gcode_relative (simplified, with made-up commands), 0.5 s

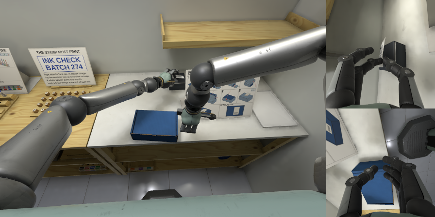R 443 -136 138, 9 -1 -100, -98 18 -9, 10, tips 0 -15 145, 23 13 147, 0 13 147, -23 13 147. L 793 -114 150, 68 -64 -35, -47 -1 -88, 0, tips 0 11 144, 23 -25 146, 0 -1 141, -23 -25 147. Base. Head -3 52. Camera 132 -5 677, 62 -3 -79, -5 -100 0

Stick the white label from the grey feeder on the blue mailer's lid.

T1 G91 G1 X-0.1 Y0.7 Z0.2 A0.0 B0.0 C0.0 S10.5
T2 G91 G1 X-66.6 Y72.6 Z19.1 A0.0 B0.0 C-1.3 S0.0
